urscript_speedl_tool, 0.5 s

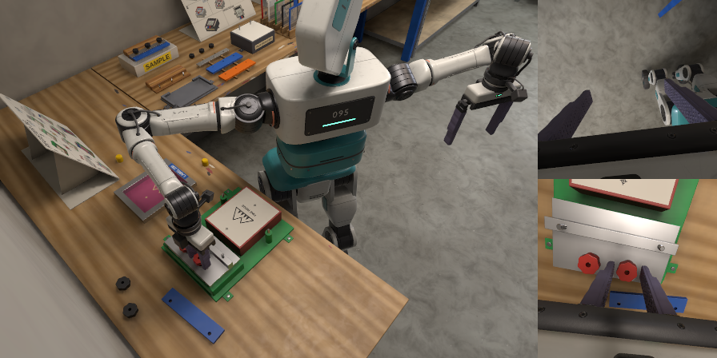R -217 942 534, 0 100 1, 76 1 -64, 46. L 556 737 806, 0 100 0, -96 0 -29, 128. Base. Camera 1026, -2 75 66, 100 2 0

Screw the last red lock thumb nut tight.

speedl(in_tool([-0.001, -0.001, 0.000, 0.00, 0.00, -2.09]), a=5) # right
rq_move(164) # right
speedl(in_tool([0.000, 0.000, 0.000, 0.00, 0.00, 0.00]), a=5) # left
rq_move(0) # left
set_base([0.000, 0.000, 0.000])
